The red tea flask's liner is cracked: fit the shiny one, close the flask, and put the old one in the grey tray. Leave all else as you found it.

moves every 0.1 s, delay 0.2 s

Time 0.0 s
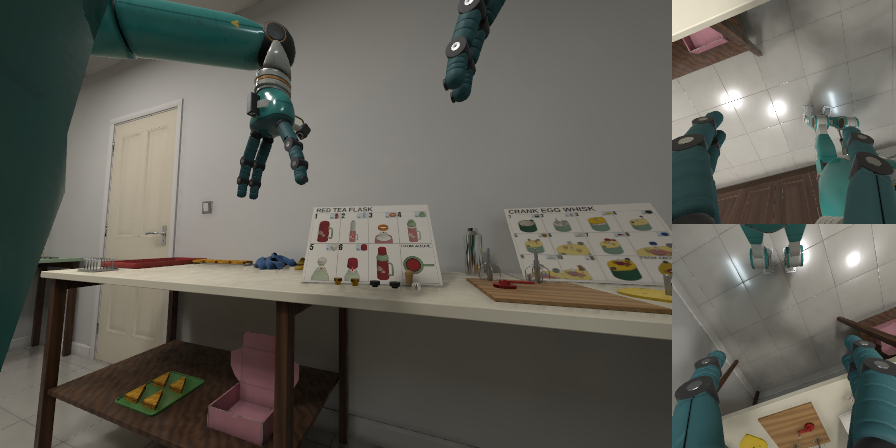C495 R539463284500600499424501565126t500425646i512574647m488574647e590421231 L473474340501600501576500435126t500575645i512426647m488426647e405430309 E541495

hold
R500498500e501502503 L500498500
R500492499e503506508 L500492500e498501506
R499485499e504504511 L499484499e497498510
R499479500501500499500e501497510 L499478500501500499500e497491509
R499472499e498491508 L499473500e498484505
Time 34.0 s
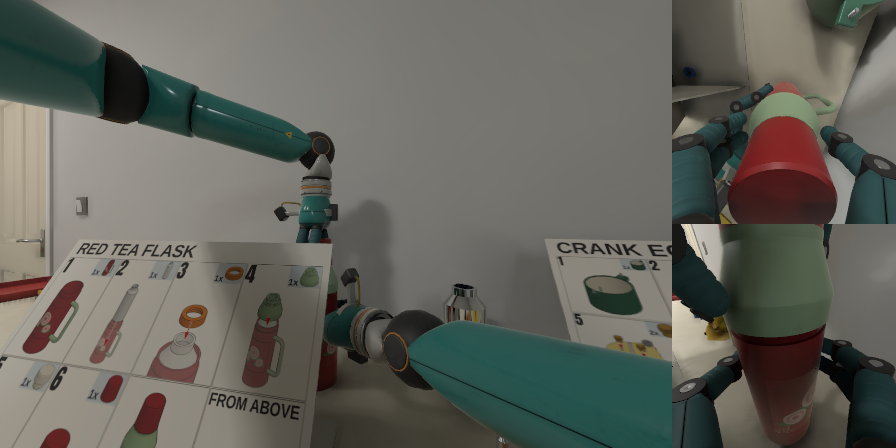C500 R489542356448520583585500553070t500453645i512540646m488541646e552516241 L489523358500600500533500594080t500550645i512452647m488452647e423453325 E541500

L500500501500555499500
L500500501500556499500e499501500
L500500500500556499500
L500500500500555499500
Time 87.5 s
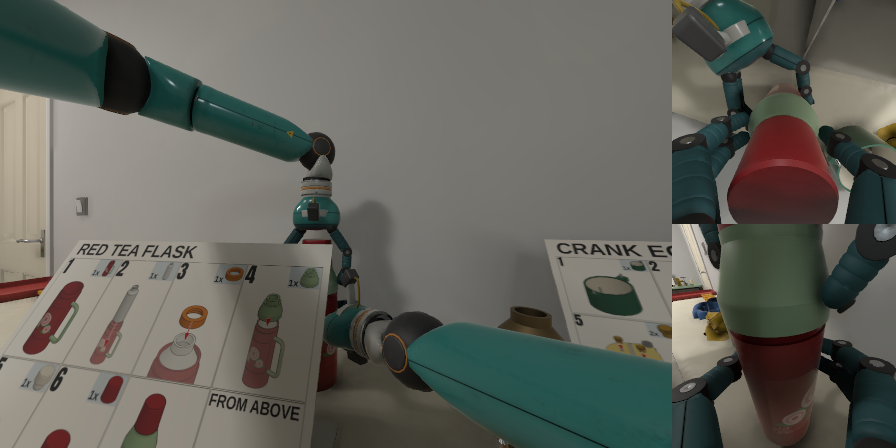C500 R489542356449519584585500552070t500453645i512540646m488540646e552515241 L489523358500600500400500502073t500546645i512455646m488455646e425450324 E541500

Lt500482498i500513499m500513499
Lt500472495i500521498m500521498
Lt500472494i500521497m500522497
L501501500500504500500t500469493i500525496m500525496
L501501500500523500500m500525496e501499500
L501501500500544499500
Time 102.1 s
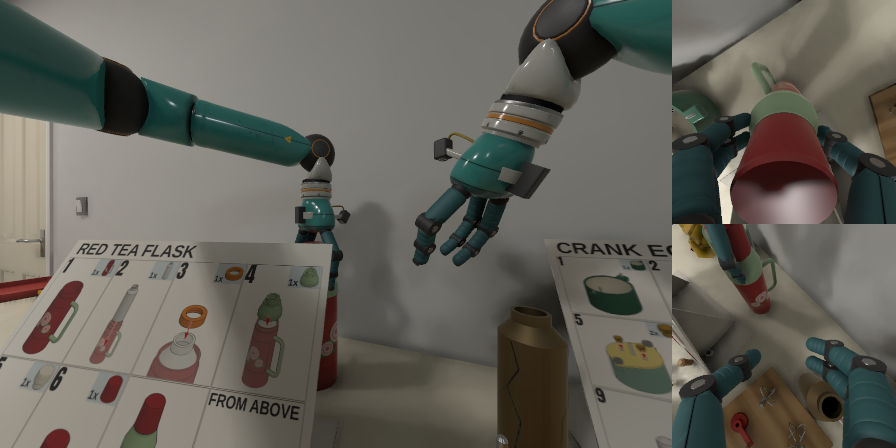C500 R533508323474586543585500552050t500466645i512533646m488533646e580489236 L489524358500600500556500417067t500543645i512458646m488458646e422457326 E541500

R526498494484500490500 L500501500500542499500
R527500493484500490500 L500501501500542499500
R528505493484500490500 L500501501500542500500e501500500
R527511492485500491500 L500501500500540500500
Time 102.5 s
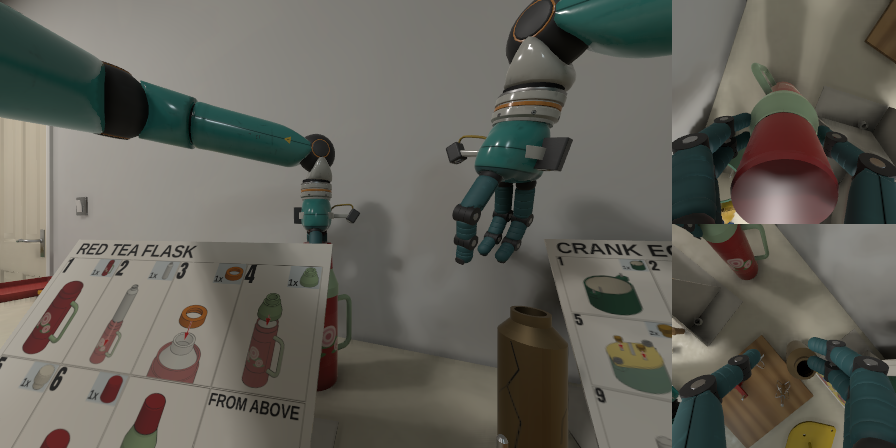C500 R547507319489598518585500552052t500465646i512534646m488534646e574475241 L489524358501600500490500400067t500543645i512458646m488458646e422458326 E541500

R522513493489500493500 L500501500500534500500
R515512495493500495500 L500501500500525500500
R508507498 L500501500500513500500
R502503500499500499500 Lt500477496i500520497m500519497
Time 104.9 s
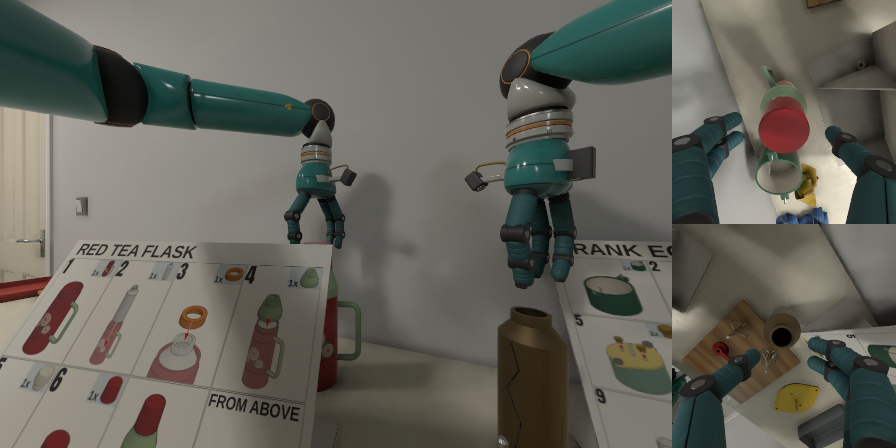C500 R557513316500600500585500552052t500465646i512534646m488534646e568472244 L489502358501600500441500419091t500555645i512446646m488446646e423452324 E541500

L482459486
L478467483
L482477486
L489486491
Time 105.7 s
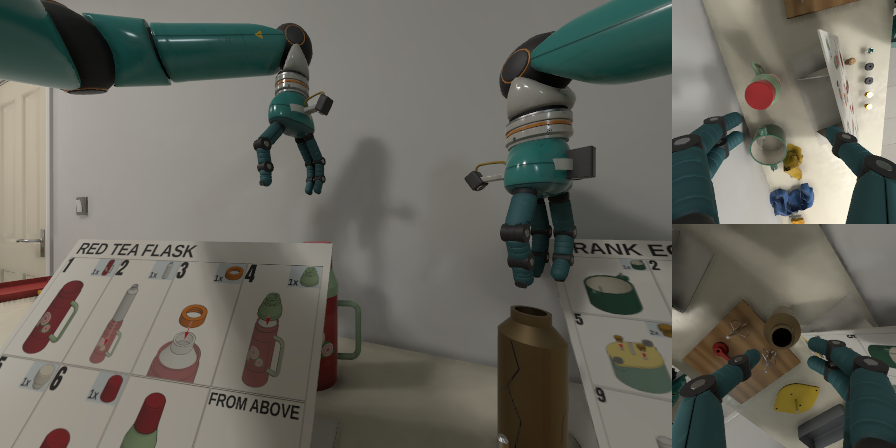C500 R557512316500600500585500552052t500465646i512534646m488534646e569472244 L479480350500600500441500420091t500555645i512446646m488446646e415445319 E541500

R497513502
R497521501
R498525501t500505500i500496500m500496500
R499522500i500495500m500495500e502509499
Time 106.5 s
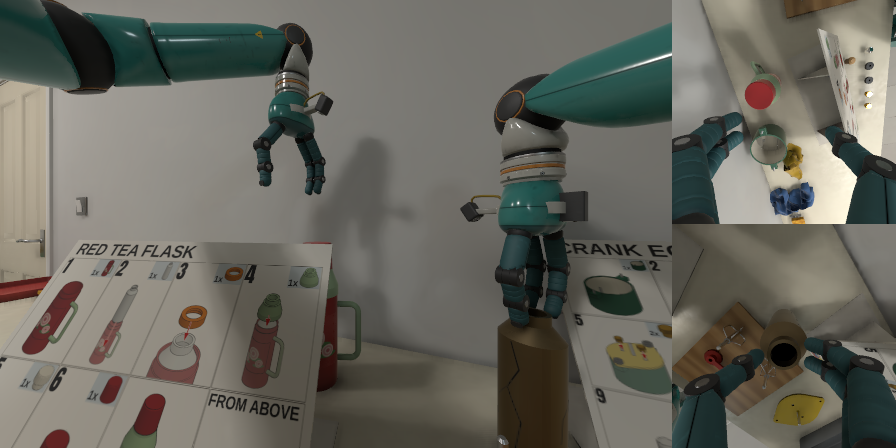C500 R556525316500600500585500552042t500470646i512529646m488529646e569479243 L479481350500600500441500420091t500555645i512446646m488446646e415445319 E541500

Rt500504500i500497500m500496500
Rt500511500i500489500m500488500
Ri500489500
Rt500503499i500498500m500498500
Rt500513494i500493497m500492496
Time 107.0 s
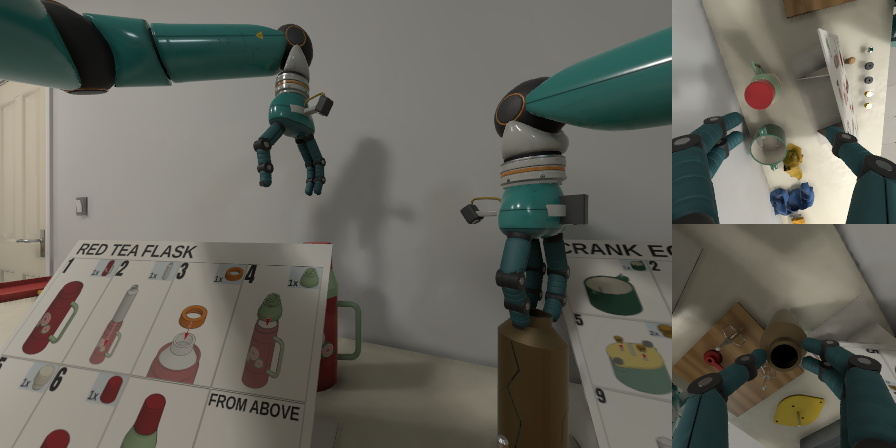C500 R556524317500600500585500552031t500476646i512524647m488524647e569479243 L479481350500600500441500420091t500555645i512446646m488446646e415445319 E541500

Rt500523489i500486494m500485493
Rt500527488i500481493m500480492
Ri500479493m500478493
hold
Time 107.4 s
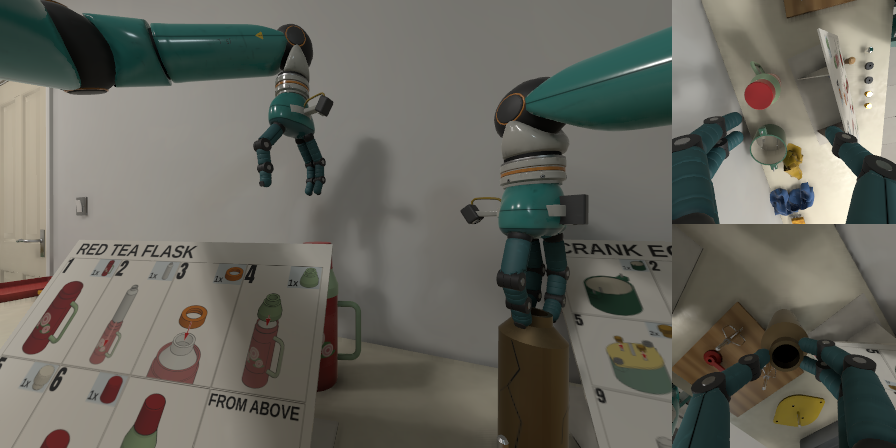C500 R556525317500600500585500552028t500478645i512524646m488524646e569479243 L479481350500600500441500420091t500555645i512446646m488446646e415445319 E541500

hold
R500492500t500526489
R500482500
R502467498
R506457493
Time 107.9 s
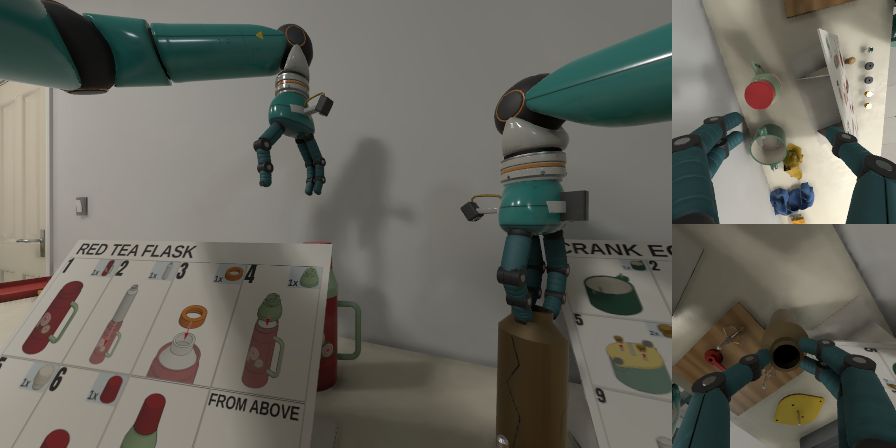C500 R556522316500600500585500552028t500478645i512523646m488523646e569478243 L479481350500600500441500420091t500555645i512446646m488446646e415445319 E541500

R515458486
R524466478e526478482
R534478470e538478471
R540490465e542482464
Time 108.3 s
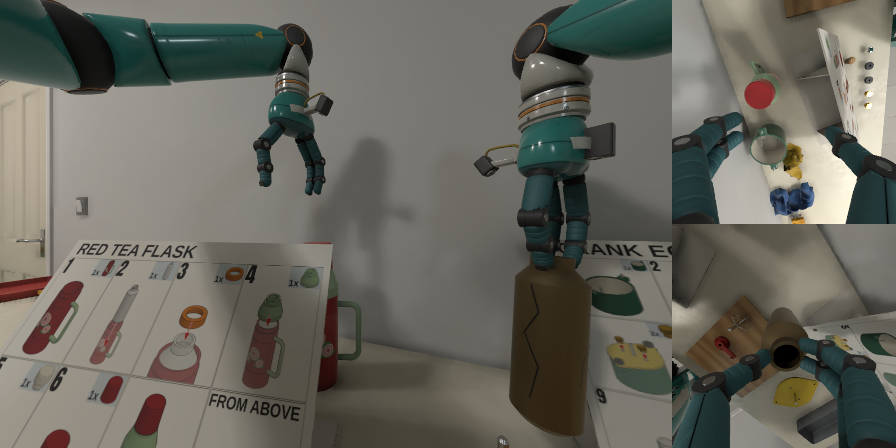C500 R560506312500600501585500552028t500478645i512524646m488524647e571470242 L479481350500600500441500420091t500555645i512446646m488446646e415445319 E541500

R542496463e540486460
R542499462e536490459
R541499462e531496460
R542500462e527501460
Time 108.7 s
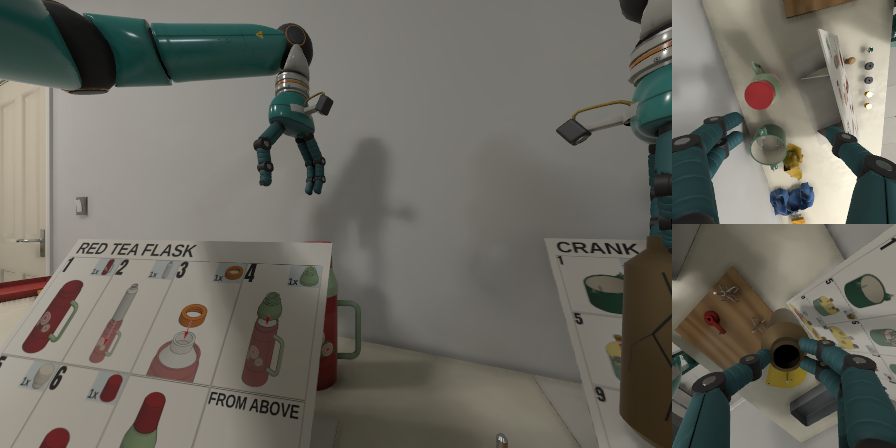C500 R577502297500600500585500552028t500478645i512524646m488524647e588462227 L479480350500600500441500420091t500555645i512446646m488446646e415445319 E541500

R542500462e524502461
R542500462e520502461
R541500462e517502463
R542498462e514501463
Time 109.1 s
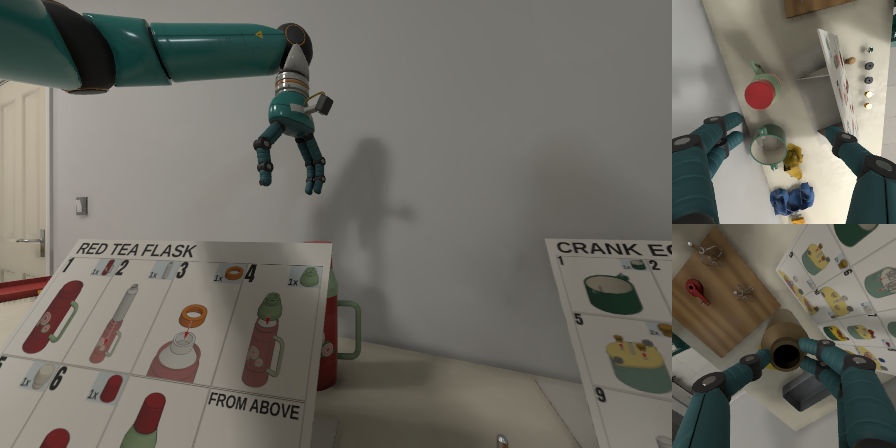C500 R598502279500600500585500552028t500478645i512524646m488524647e603462206 L479481350500600500441500420091t500555645i512446646m488446646e415445319 E541500

R542500462e512502464
R542499462e510500465
R541500462e507500468
R542500462e505500470
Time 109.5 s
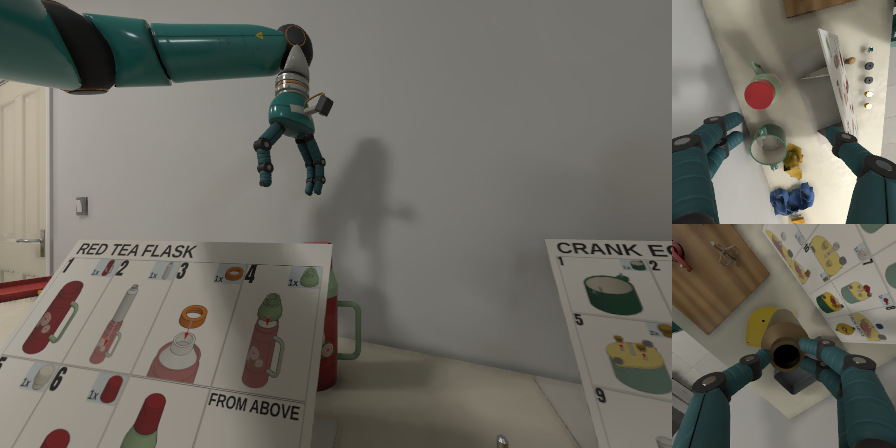C500 R614502265499600501585500552028t500478645i512524646m488524647e607462194 L479481350500600500441500420091t500555645i512446646m488446646e415445319 E541500

R543498462500500499500
R541501463
R541500462
R540499463
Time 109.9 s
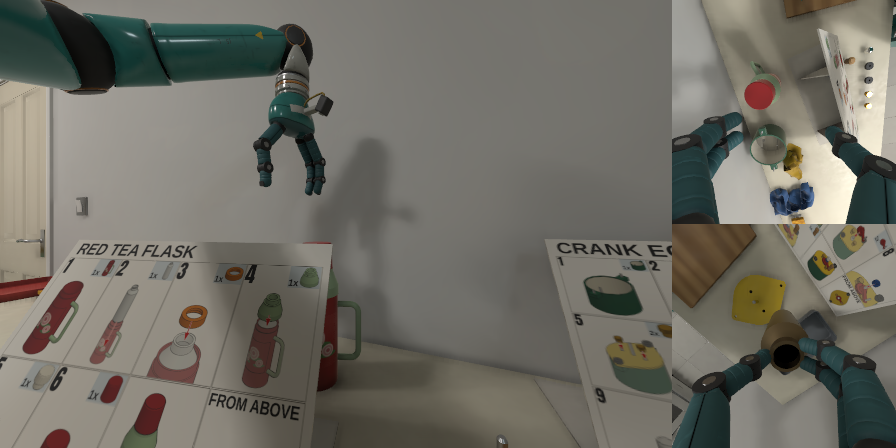C500 R634502247500600501585500552028t500478645i512524646m488524647e610463178 L479481350500600500441500420091t500555645i512446646m488446646e415445319 E541500

R534501468t500525489m500478491
R527504475
R516509486
R508511494
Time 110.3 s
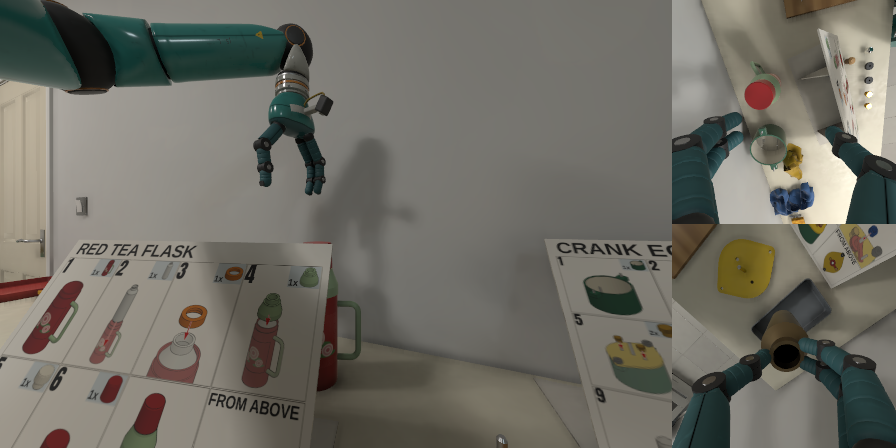C500 R649503233500600501585500552028t500478645i512523646m488523646e610463171 L479481350500600500441500420091t500555645i512446646m488446646e415445319 E541500

R502507498
hold
hold
hold
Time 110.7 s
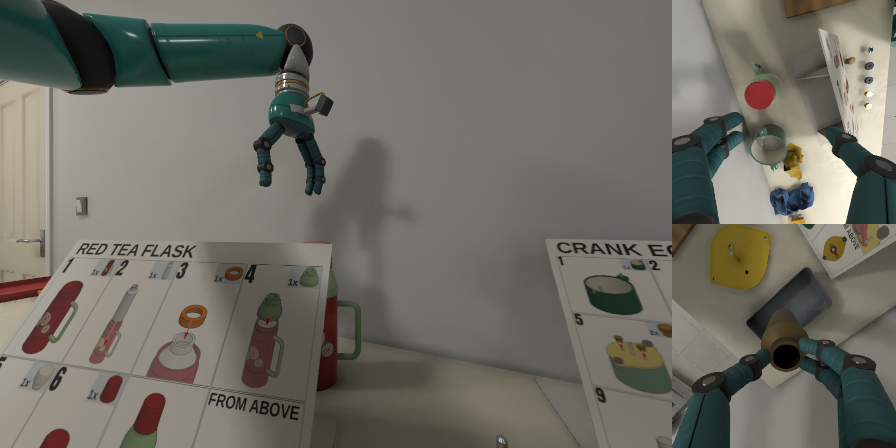C500 R652506231500600501585500552028t500478645i512523646m488523646e610465170 L479481350500600500441500420091t500555645i512446646m488446646e415445319 E541500

R500500501
hold
hold
hold
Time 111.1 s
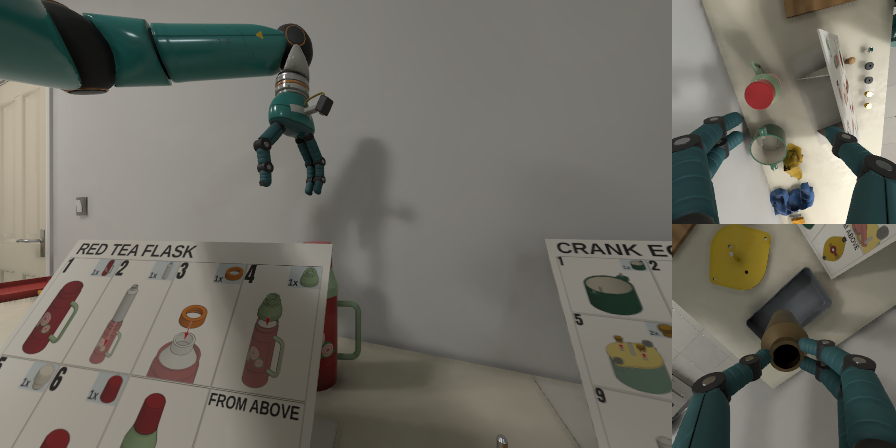C500 R652506231500600501585500552028t500478645i512523646m488523646e611465170 L479481350500600500441500420091t500555645i512446646m488446646e415445319 E541500

R498505499
R497513499499500500500
R496525499e501506494
R495533499e501508491
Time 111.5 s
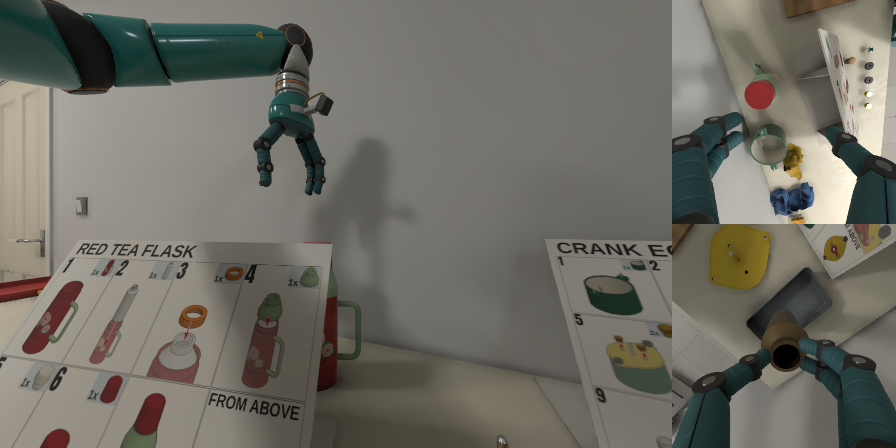C500 R651509231500600500585500552028t500478645i512523646m488523646e611466169 L479481350500600500441500420091t500555645i512446646m488446646e415445319 E541500

R497530498
R499522499
R500514500
R499510500
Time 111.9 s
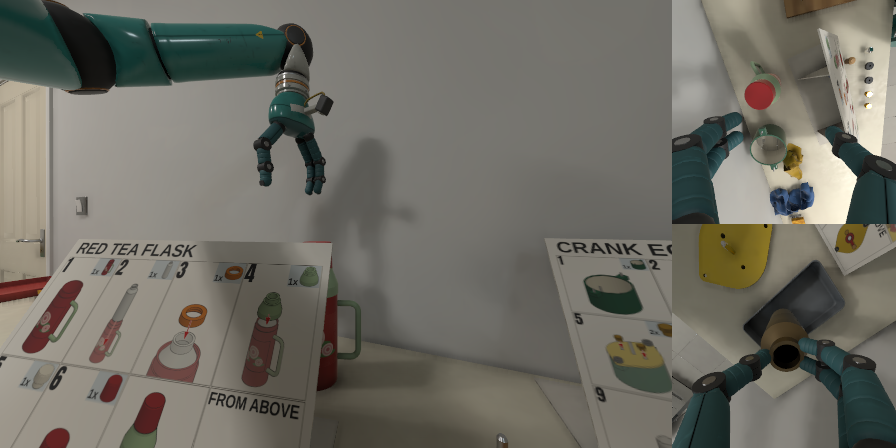C500 R650521231500600500585500552028t500478645i512523646m488523646e611469166 L479480350500600500441500420091t500555645i512446646m488446646e415445319 E541500

hold
R500501500
hold
hold
Rt500513496i500489497m500489497
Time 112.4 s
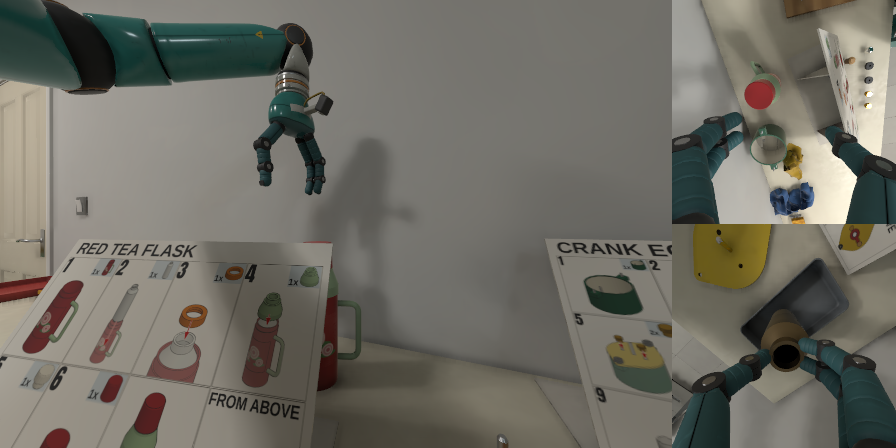C500 R649524231500600500585500552028t500478645i512524646m488524646e611470166 L479481350500600500441500420091t500555645i512446646m488446646e415445319 E541500

R500500500t500499500i500499500m500499500
Rt500499500i500501500m500501500
Rt500498500i500503500m500503500
Rt500498500i500504500m500504500
Rt500497500i500504500m500504500
Ri500502500m500502500
R500499500
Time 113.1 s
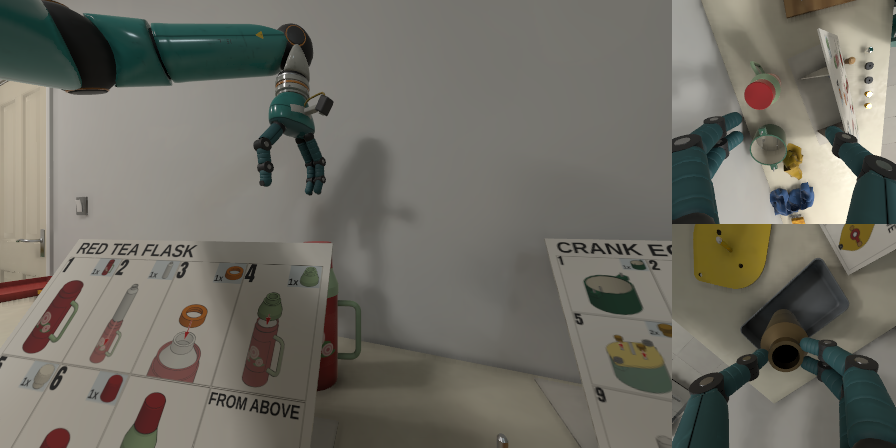C500 R649524231500600500585500552034t500475645i512526646m488526646e611470166 L479481350500600500441500420091t500555645i512446646m488446646e415445319 E541500

hold
R500498500t500496500i500503500m500503500
R500491500t500494500i500506500m500505500
R500481500t500494500m500505500
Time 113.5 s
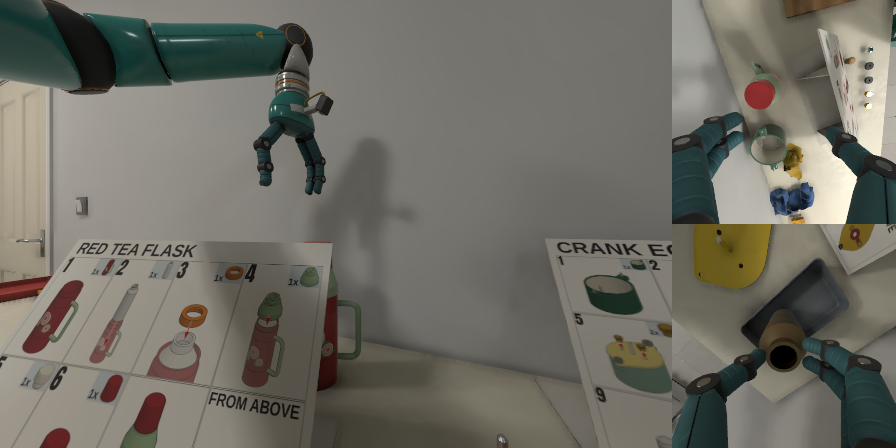C500 R649524231500600500585500552039t500472645i512528646m488528646e611470166 L479481350500600500441500420091t500555645i512446646m488446646e415445319 E541500

R499468500t500496500
R496459500m500502500
R485461498
R475469497t500499500
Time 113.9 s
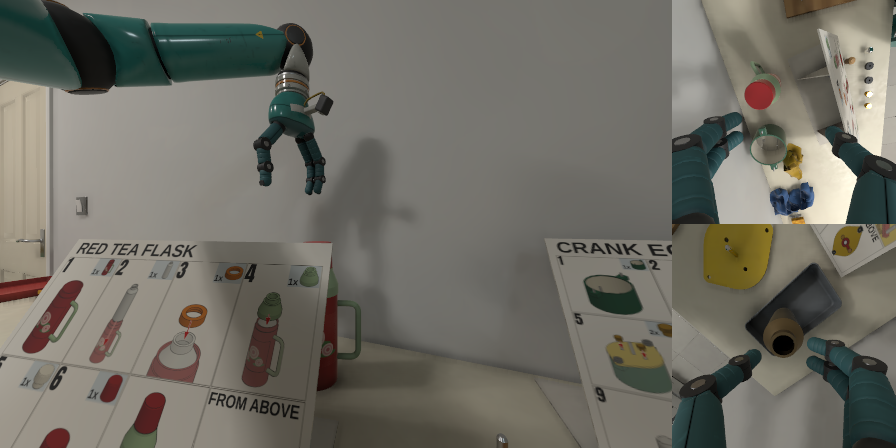C500 R649513231500600500585500552050t500466645i512533646m488533646e611467167 L479481350500600500441500420091t500555645i512446646m488446646e415445319 E541500

R475478496
R481486497
R490494499
hold
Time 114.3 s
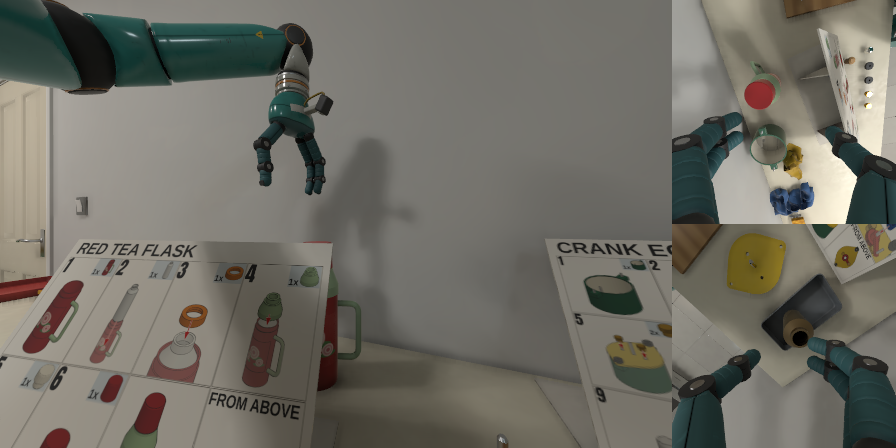C500 R639501229500600500585500552051t500465645i512534646m488534646e610462163 L479481350500600500441500420091t500555645i512446646m488446646e415445319 E541500

hold
R500500500
hold
hold
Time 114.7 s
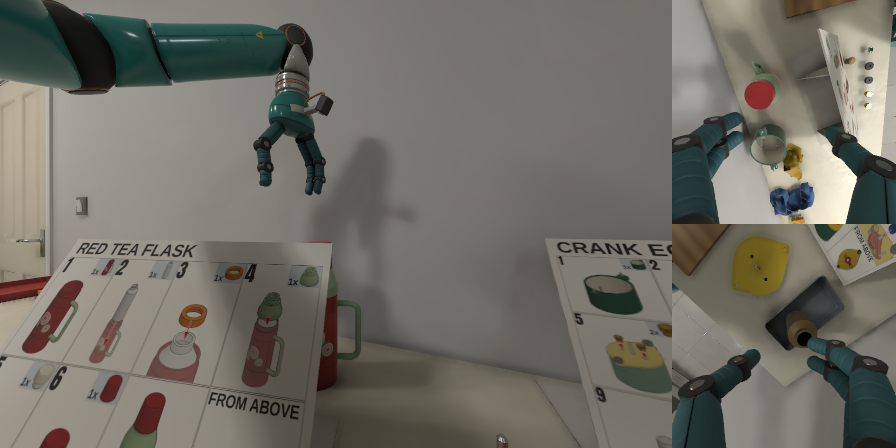C500 R638500229500600500585500552051t500465645i512534646m488534646e609461163 L479481350500600500441500420091t500555645i512446646m488446646e415445319 E541500

hold
hold
hold
hold
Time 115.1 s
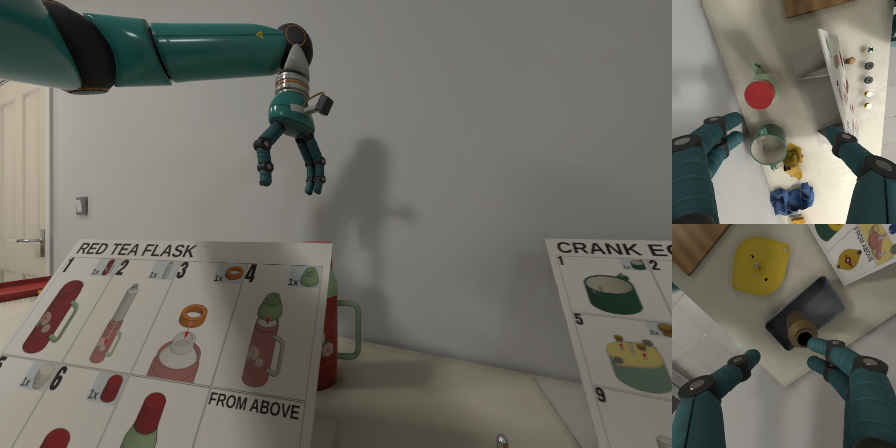C500 R638500229500600500585500552051t500465645i512534646m488534646e609461163 L479481350500600500441500420091t500555645i512446646m488446646e415445319 E541500

hold
hold
hold
hold
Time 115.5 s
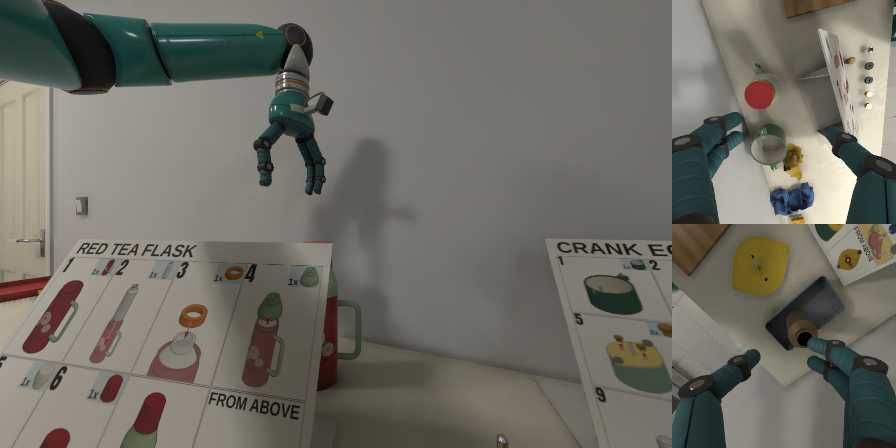C500 R638500229500600500585500552051t500465645i512534646m488534646e609461163 L479481350500600500441500420091t500555645i512446646m488446646e415445319 E541500

done
